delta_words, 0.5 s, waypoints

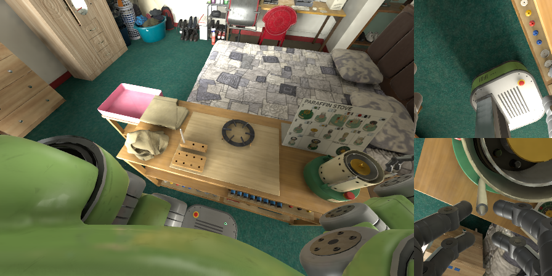R 756 536 173, 1 100 1, -22 -1 98, 20, tips 18 -18 146, 18 18 146, -18 17 146, -18 -17 147. L -496 729 117, 0 100 0, 70 0 71, 126, tips 18 74 147, 18 -74 147, -18 -74 147, -18 74 147. Base. Camera 780, 0 85 53, 100 0 0

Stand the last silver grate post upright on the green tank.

R left 67 up 46 away 38 ccw 4 open 20t500490500i500510500m500511500r500489500 L right 0 tipaway 0 B500500500
